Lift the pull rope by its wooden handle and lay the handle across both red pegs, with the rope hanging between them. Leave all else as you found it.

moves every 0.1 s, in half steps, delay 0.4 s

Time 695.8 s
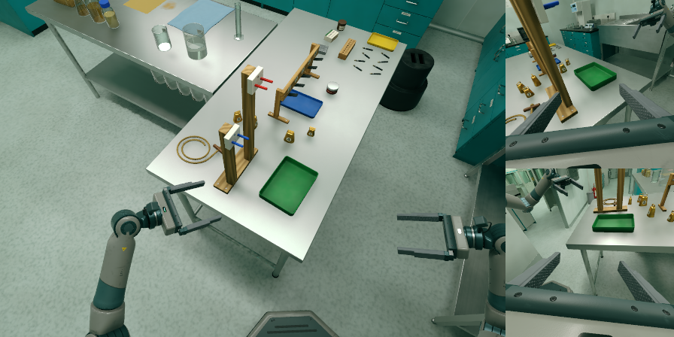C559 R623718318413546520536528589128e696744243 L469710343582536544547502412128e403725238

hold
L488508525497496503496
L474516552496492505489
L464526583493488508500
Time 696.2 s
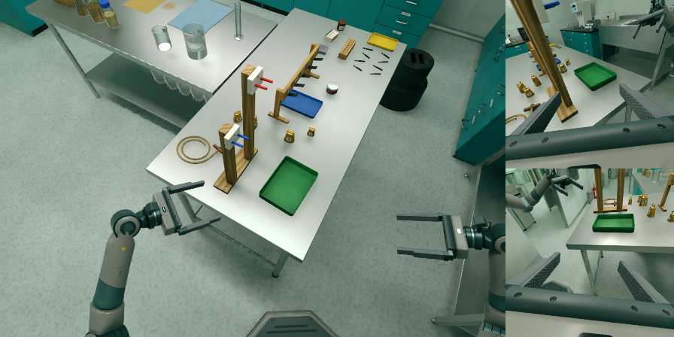C559 R623718318413546520536528589128e696744243 L469710343582536544547502412128e403725238

L459532600492486510493
L459534611491484511500
L464536615491484511492
L469536617490482513500
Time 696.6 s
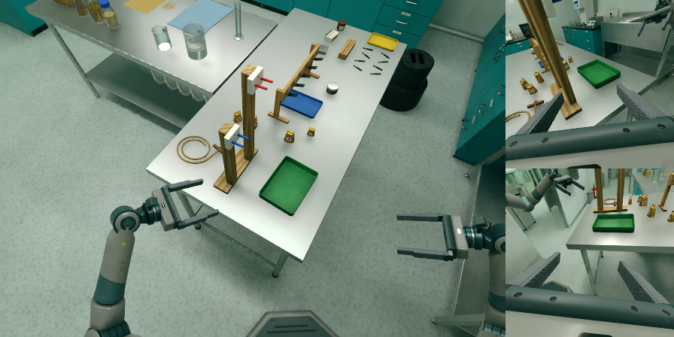C559 R623718318413546520536528589128e696744243 L467712348580538546549501413117e403724241

L476538618490482513492
L484538619490482513500
L492538620491482511497
L503538620493482512500
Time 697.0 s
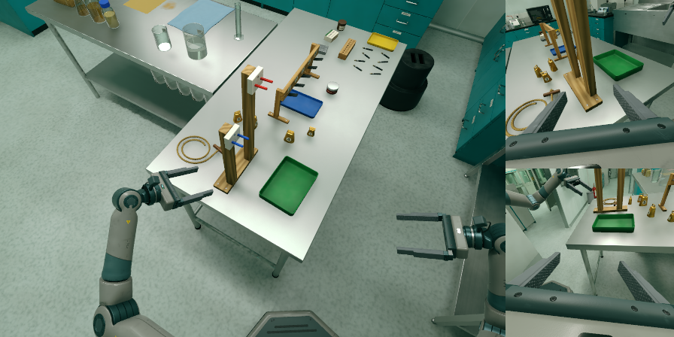C559 R622718318413546520536528589128e696744243 L459719368574545550556499417102e407722254

L512536619493482512500
L524534616494482510500
L531532608494484510500
L534528592496486509500
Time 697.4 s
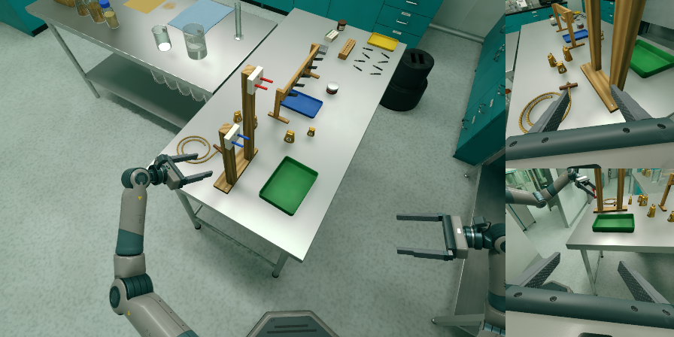C559 R622718318413546520536528589128e696744243 L457726389566554553564498423091e415719271

L532520574499488508500
L520512545
hold
hold
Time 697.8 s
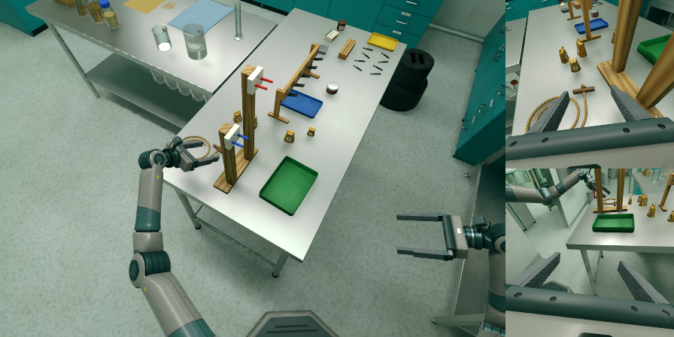C559 R623718318413546520536528589128e696744243 L461732409558560556570498429091e426715288

L498498499500498500500
L501498498
L501498498e510504506
hold
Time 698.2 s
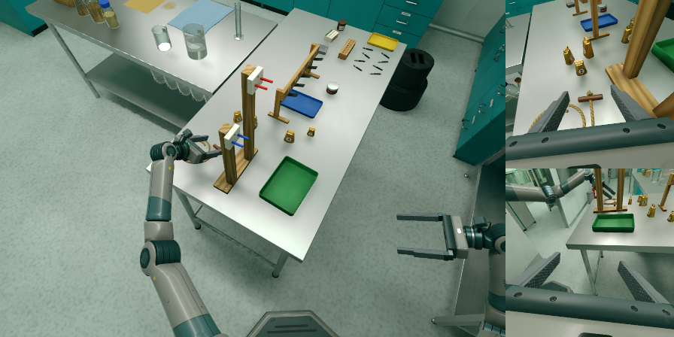C559 R623718318413546520536528589128e696744243 L464735417554561558573500432091e434712295

hold
hold
hold
hold
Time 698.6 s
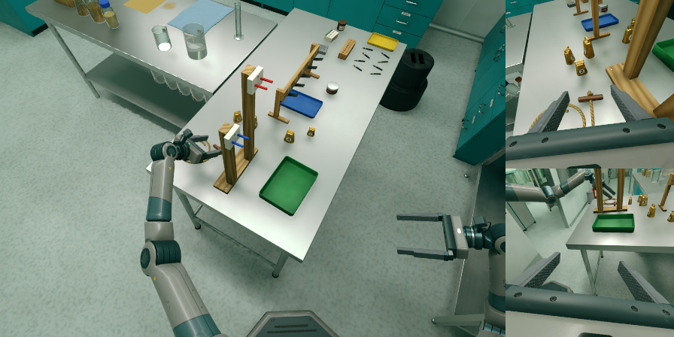C559 R623718318413546520536528589128e696744243 L464735417553561558574500432091e434713295

L499496497
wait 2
L506516507
L513538516500502500500
L520556521
L520560521
L515550517
L511538511
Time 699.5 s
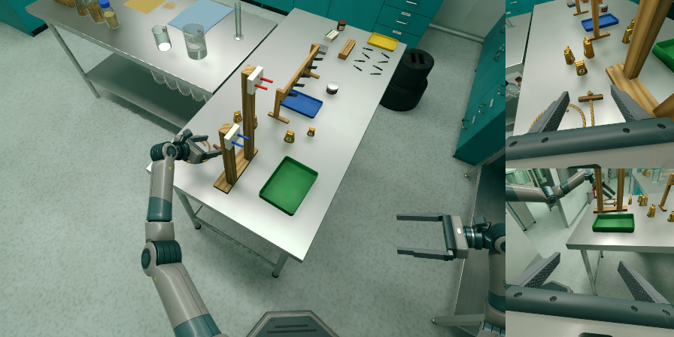C559 R623718318413546520536528589128e696744243 L464735417553561558574500432091e435713295

L505520504
hold
L501502498
L501498498500500500460
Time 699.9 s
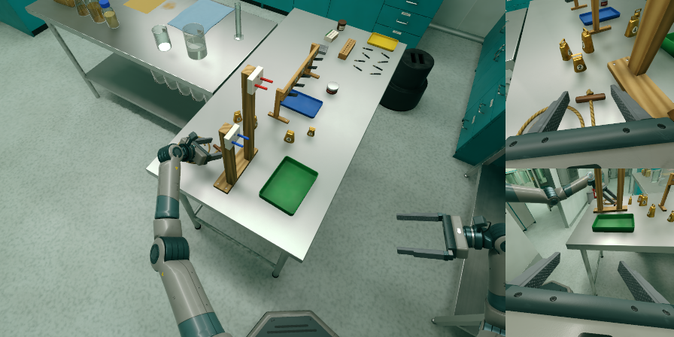C559 R623718318413546520536528589128e696744243 L467745421554561557573500431091e440715299

L501498498500500500460
L501496498500500500460
L500498496500500500490
L500498496500500500490
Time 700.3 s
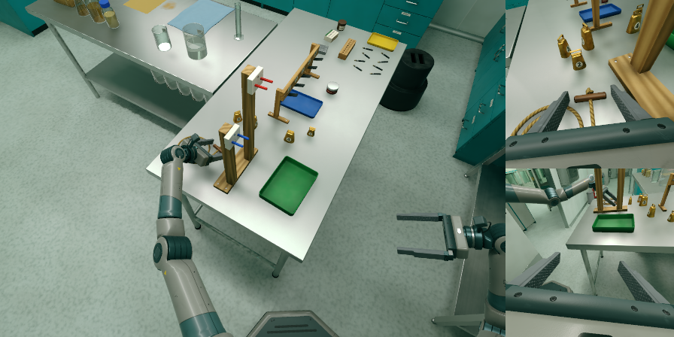C559 R623718318413546520536528589128e696744243 L468748422554562557573500432091e442715299

L499498497500500500490
hold
hold
hold
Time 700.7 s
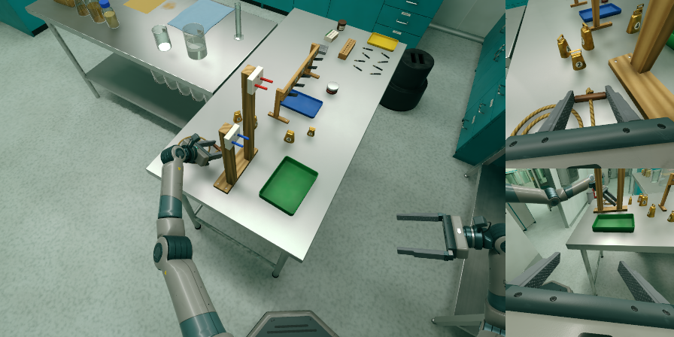C559 R623718318413546520536528589128e696744243 L468748422554562557573500432069e442715299

hold
hold
hold
L499466497
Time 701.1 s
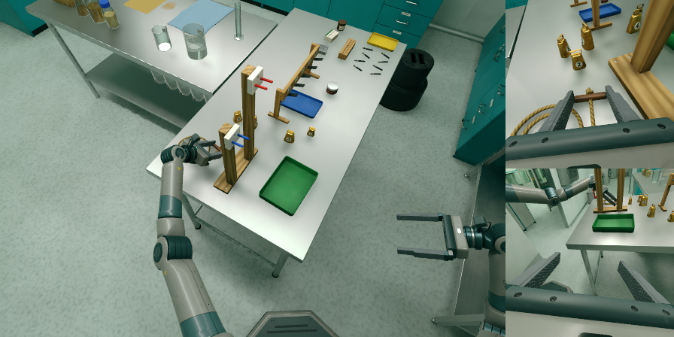C559 R623718318413546520536528589128e696744243 L468748422554562557573500432069e442715299

L498432495
L494394489
L490378483
L484370476500500500500
L482370471500498500500
L479370466e474454496
L478370463500498500500
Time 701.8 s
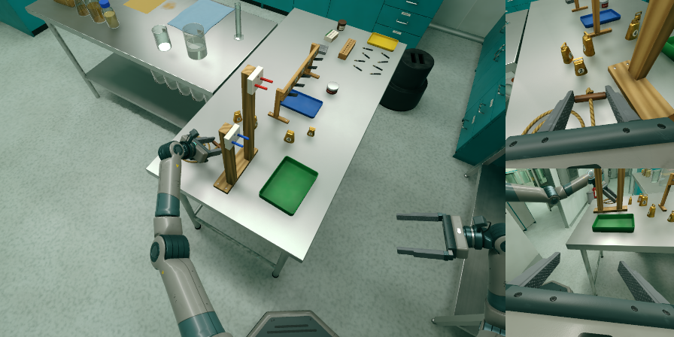C559 R623718318413546520536528589128e696744243 L468739422554562557573500432069e439712299

L478370463500498500500
L478370463
L477370462500498500500
L477370462500498500500
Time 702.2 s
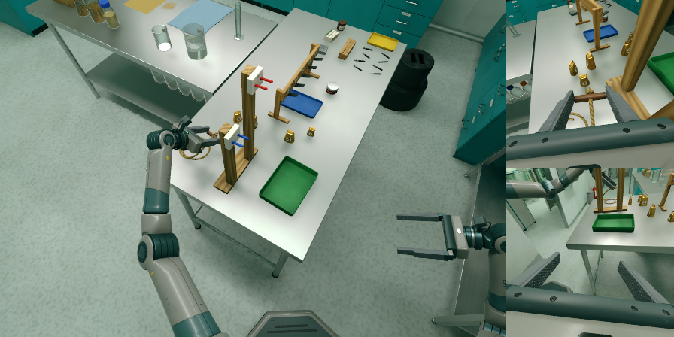C559 R623718318413546520536528589128e696744243 L465717418553562558574500433069e433703298

L477372462500496500500
L477372460
L478372459501496498500
L479372457501496498500
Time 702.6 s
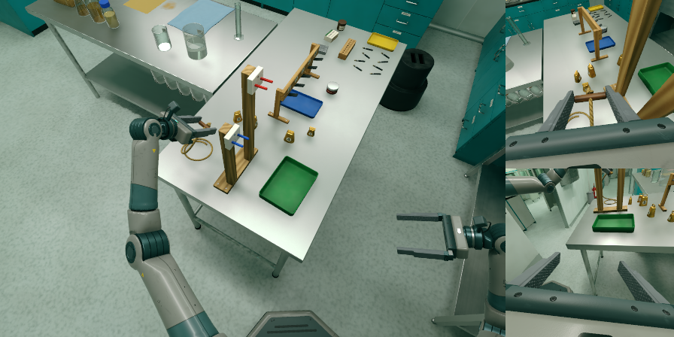C559 R623718318413546520536528589128e696744243 L461697412552562559575500434069e429694297

L480372455501496498500e501428503
L480372453500496500500e504426500
L484374450500494500500e505428498
L487376447502492501500
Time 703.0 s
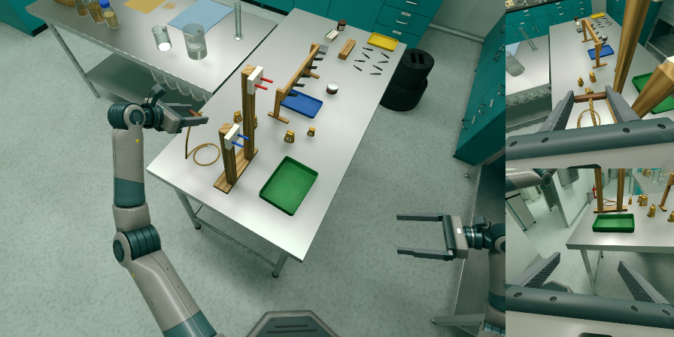C559 R623718318413546520536528589128e696744243 L457672405551562560576500435069e426681297

L489376443502490501500
L492378441503490499500
L493378437503490499500
L497382434503490499500
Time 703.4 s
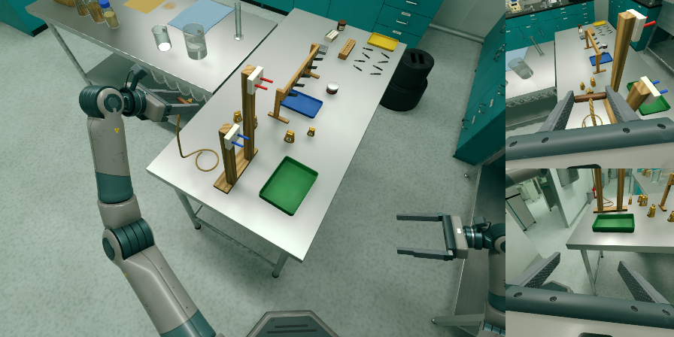C559 R623718318413546520536528589128e696744243 L453649397549561562578500438069e425668296

L500382431503488499500
L504384428503486499500
L508388423503486499500e497426466
L511392420503484499500e489424452
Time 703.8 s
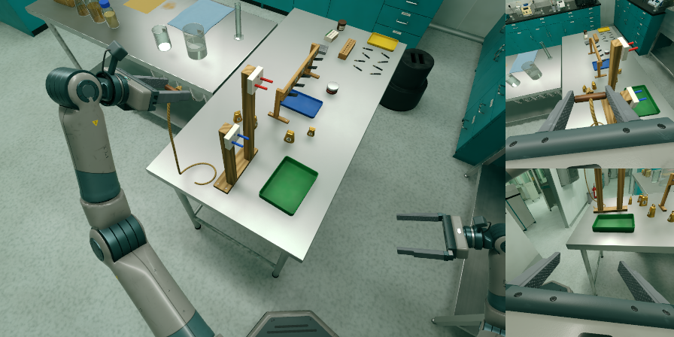C559 R623718318413546520536528589128e696744243 L452631388546561565581500442069e425656293

L513394417503482497500e490426451
L518396414505482498500e491428447
L525398413506480496500e495426444
L534402417505478498500e502422442
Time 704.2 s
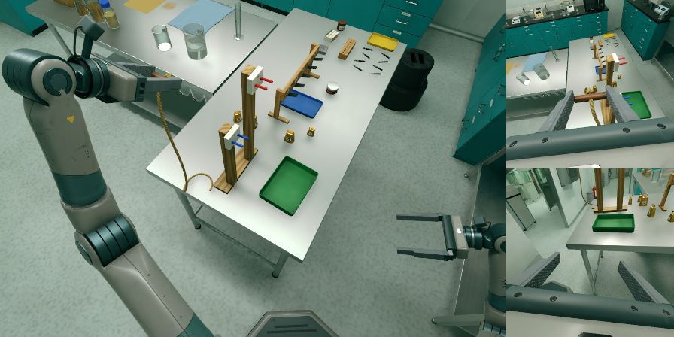C559 R623718318413546520536528589128e696744243 L452608375541559570586501449069e425643289

L546406419505474498500e510420444
L558408427507472499500e523418453
L572416434507468499500e533416455
L585422444509464499500e546412456
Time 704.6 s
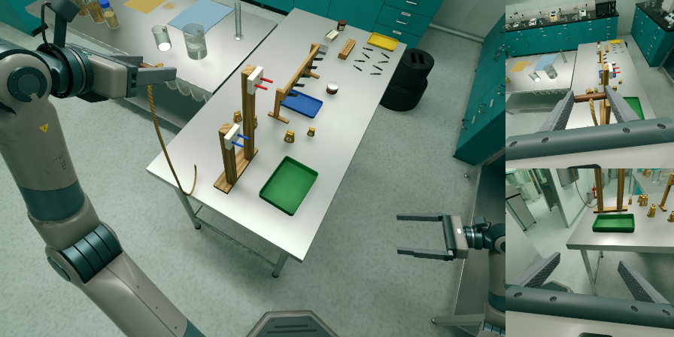C559 R623718318413546520536528589128e696744243 L455590361533557575591501459069e423630279

L597436458509462499500e560412464
L608446469509460499500e577418480
L615460482509462499500e590420487
L619472495508460501500e601422490
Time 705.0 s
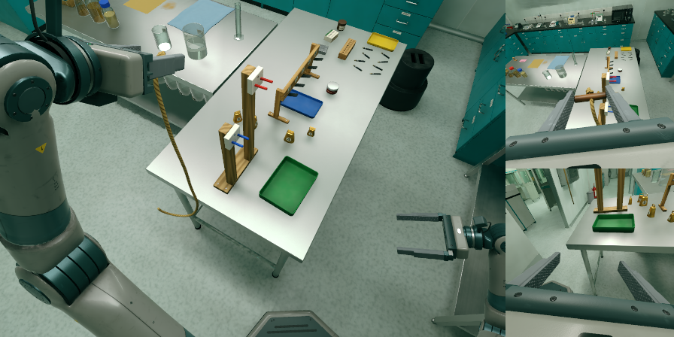C559 R623718318413546520536528589128e696744243 L465574348520554582597501476069e426615270

L619486505508460501500e612430500
L620496512508460501500e624440509
L616512522510460502500e627446507
L611526530510458502500e632456511
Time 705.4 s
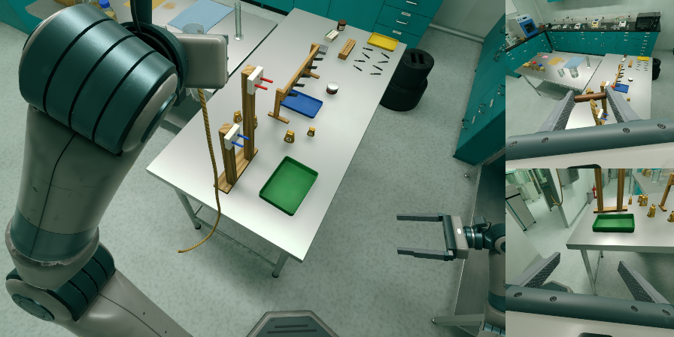C559 R623718318413546520536528589128e696744243 L483564342500549587600501500069e439600265

L599546538510458502500e630468514
L585560546509460504500e627482522
L569576554507462503500e620492523
L556584559507464503500e613502531
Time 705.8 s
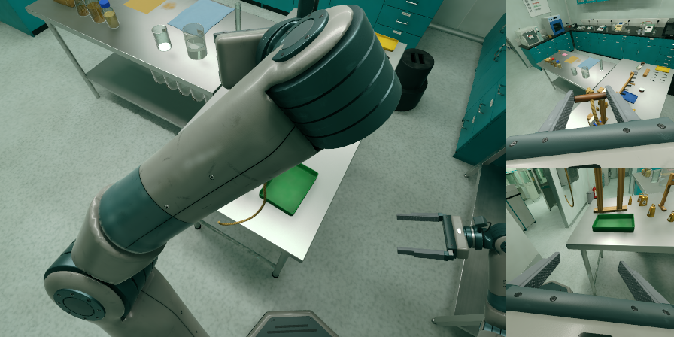C559 R623718318413546520536528589128e696744243 L505563345478545586597502524069e460588265

L544594561507466503500e603510533
L533600563507470503500e594518539
L522604563505472504500e588526538
L515606564503474503500e584534543
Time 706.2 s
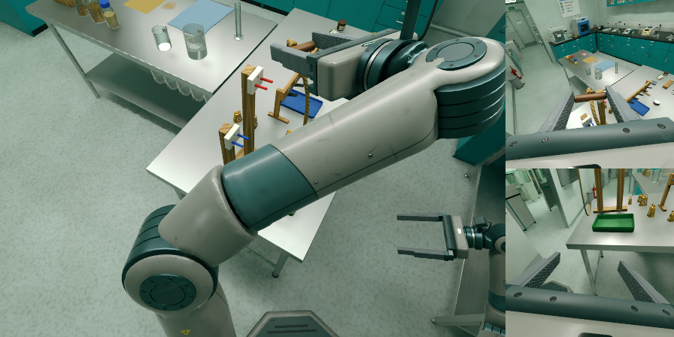C559 R623718318413546520536528589128e696744243 L521573353455540580587502548069e482584268

L510606565503476503500
L508608564504476502500
L507608563506476502500
L507608563505476504500
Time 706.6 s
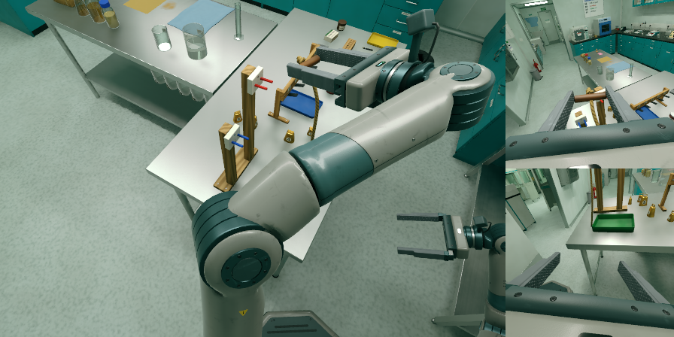C559 R623718318413546520536528589128e696744243 L528590365439536571576501565069e498586274

L509604562505476504500
L509598558505478504500
L508584549503482503500
L504566538503486503500
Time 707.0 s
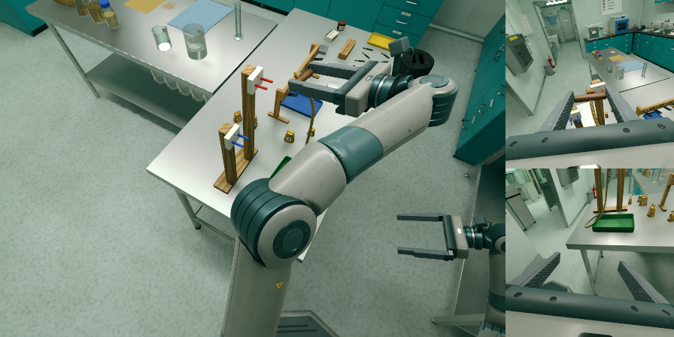C559 R623718318413546520536528589128e696744243 L530610377428533561565501576069e511595284

L502540522
L499516508502496501500
hold
hold
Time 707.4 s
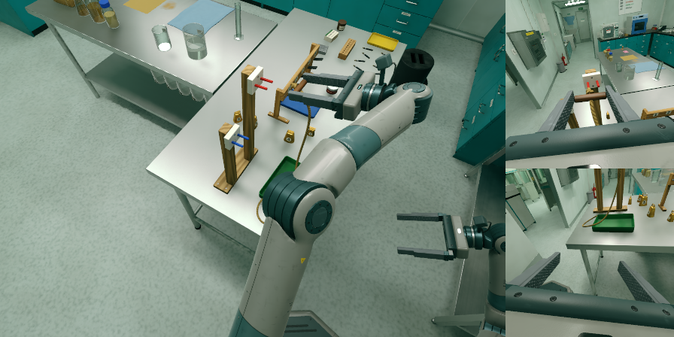C559 R623718318413546520536528589128e696744243 L532628388419530551553501585069e523611296

hold
L497500497
hold
hold
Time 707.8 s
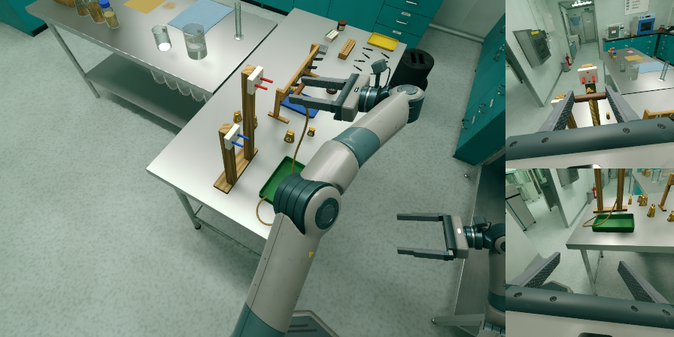C559 R623718318413546520536528589128e696744243 L533633392417529548550500587069e528617299

hold
hold
hold
L477496508505500509500
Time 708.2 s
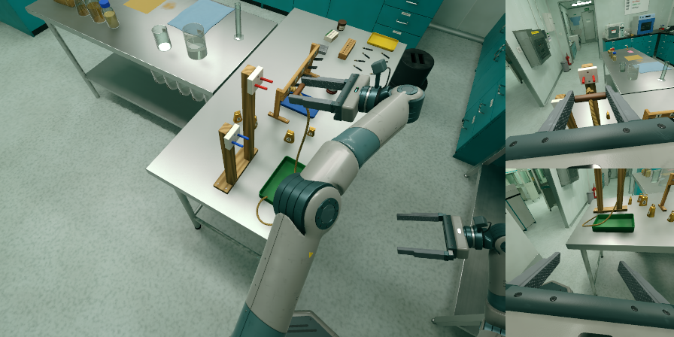C559 R623718318413546520536528589128e696744243 L533633392417529548550500587069e527617299

L458494519510500517500
L435492532515500526500
L427490535518500529500
L427490535519502532500
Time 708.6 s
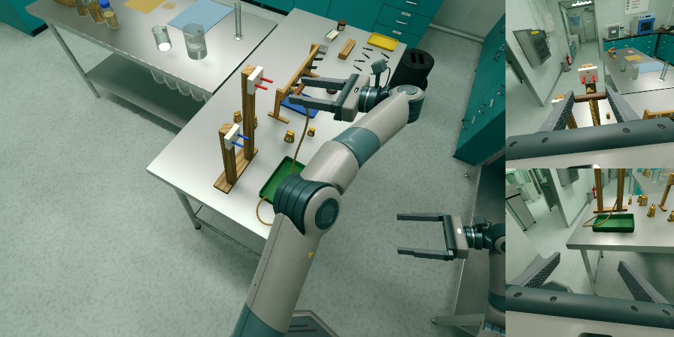C559 R623718318413546520536528589128e696744243 L533633391417529548550500587069e527617299

L433490533518502531500
L441494528515502526500e465524527
L452500523513500521500e466532529
L466510514510500513500e474532526
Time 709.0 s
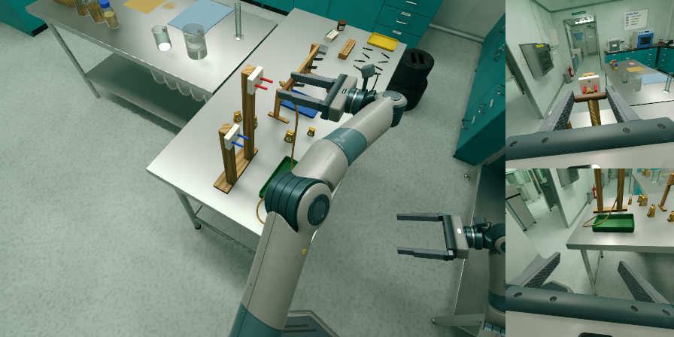C559 R623718318413546520536528589128e696744243 L524632396414514549550500587069e523617301

L480516507
L491512501501500503500
hold
hold
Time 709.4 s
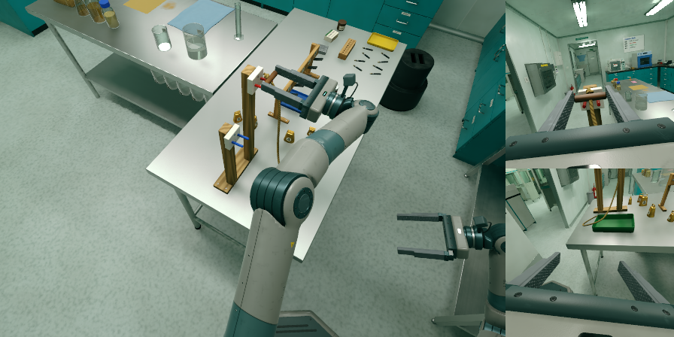C559 R623718318413546520536528589128e696744243 L513631402414495551551500586069e516619304

hold
hold
hold
L497500497500500500526
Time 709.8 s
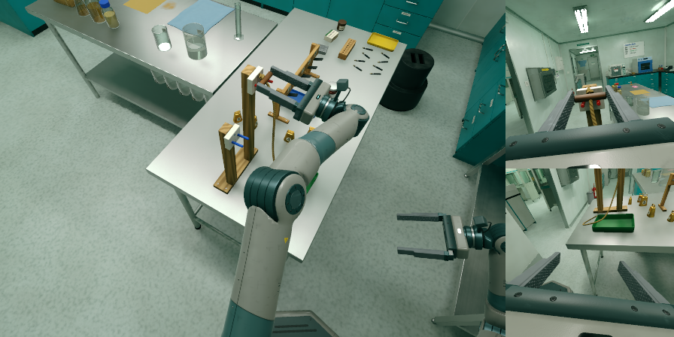C559 R623718318413546520536528589128e696744243 L511633403414491550551500586069e514622306

hold
hold
hold
L504498491
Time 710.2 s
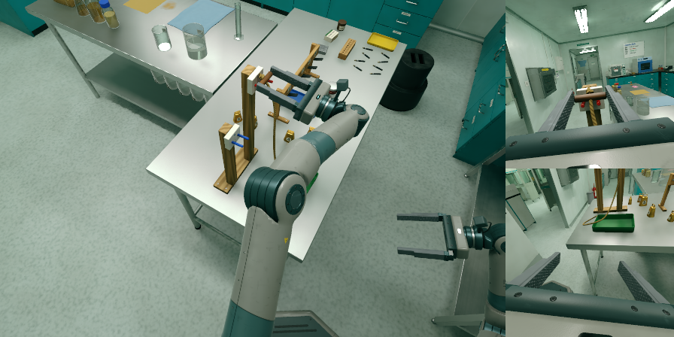C559 R623718318413546520536528589128e696744243 L511633403414491550551500586069e514622306

L526500478499500497500
L551500465496500494500
L573498454491500485500
L580496448485500474500
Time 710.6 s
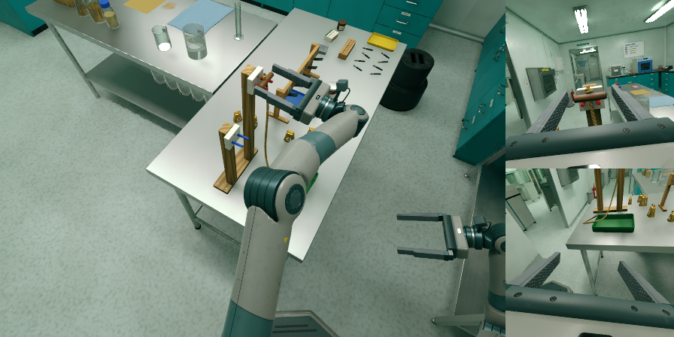C559 R623718318413546520536528589128e696744243 L511633403414491550551500586095e514622306

L574494450481500466500
L566492454480500464500
L560494460479500466500
L553494465482500471500
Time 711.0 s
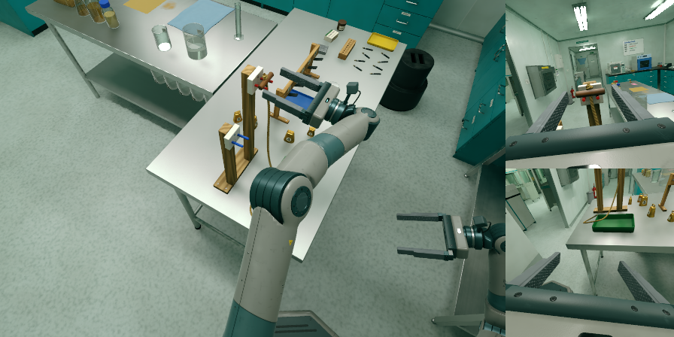C559 R623718318413546520536528589128e696744243 L518634399414495551551500586095e518621304

L533496477489500480500
hold
hold
L495498496
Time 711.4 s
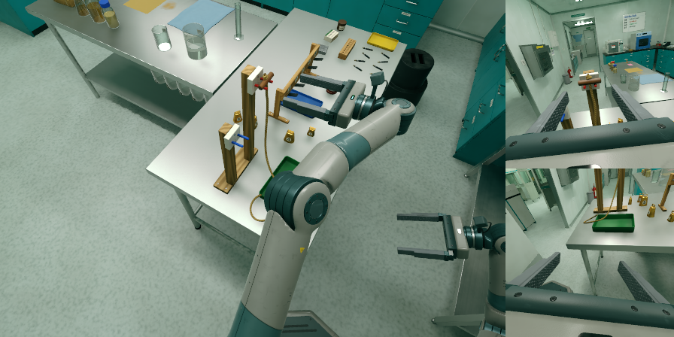C559 R623718318413546520536528589128e696744243 L532633391415519550551500586095e524618301

L497498497500500500500
hold
hold
L497498497
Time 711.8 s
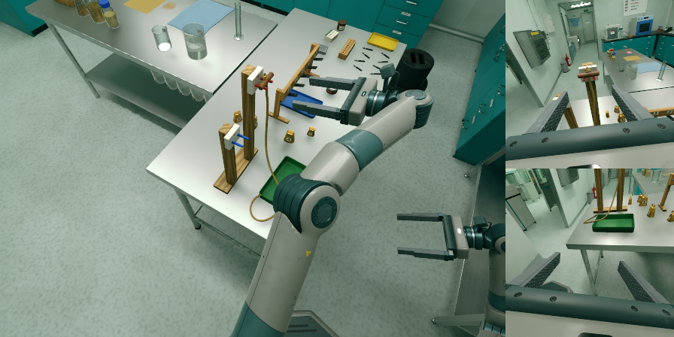C559 R623718318413546520536528589128e696744243 L536633389417529549551500586095e527618300

hold
hold
hold
hold
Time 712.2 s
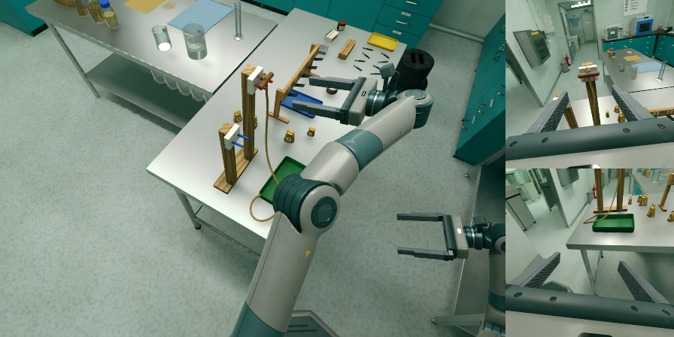C559 R623718318413546520536528589128e696744243 L536633389417529549551500586095e527618300

hold
hold
hold
hold
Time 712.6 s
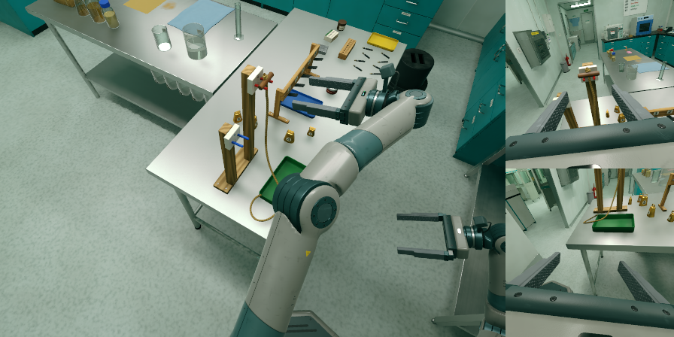C559 R623718318413546520536528589128e696744243 L536633389417529549551500586095e527618300

hold
hold
hold
hold
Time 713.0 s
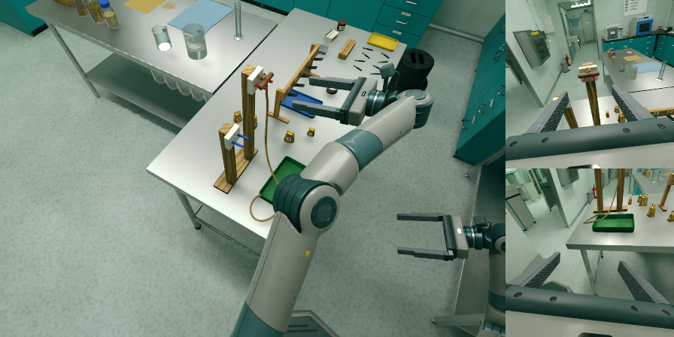C559 R623718318413546520536528589128e696744243 L536633389417529549551500586095e527618300

done
